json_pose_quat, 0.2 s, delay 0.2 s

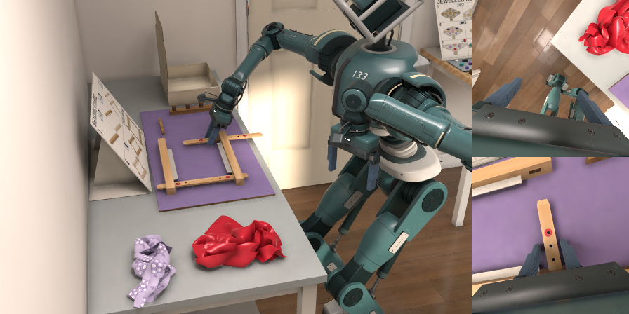R 442 -380 27, 42 -6 -91, -14 -99 0, 39. L 298 337 247, -1 0 -100, 34 -94 0, 110. Base. Camera 951 1355 971, -29 -82 -49, -94 34 -2
{"right": {"position": [0.442, -0.380, 0.027], "rotation": [0.014, 0.974, -0.069, 0.217], "gripper": 0.039}, "left": {"position": [0.298, 0.337, 0.247], "rotation": [0.001, -0.985, -0.175, 0.003], "gripper": 0.110}, "base": [0.000, 0.000, 0.000]}

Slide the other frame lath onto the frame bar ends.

{"right": {"gripper": 0.016}}
